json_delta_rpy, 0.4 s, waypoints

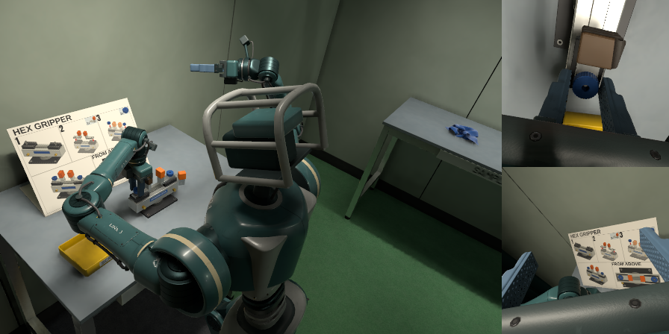R 438 -236 511, 88 44 -18, 37 -88 -31, 110. L 501 -33 104, 0 -1 -100, -100 6 0, 31. Base. Camera -244 567 916, 39 -71 -58, -80 -57 16

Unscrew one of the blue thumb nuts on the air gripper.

{"left": {"position": {"x": 0.2, "y": -0.2, "z": -0.2}, "rotation": {"roll": 0.0, "pitch": -0.7, "yaw": -51.8}}, "base": {"forward": -0.1, "left": 0.0, "turn_left": 0.0}}
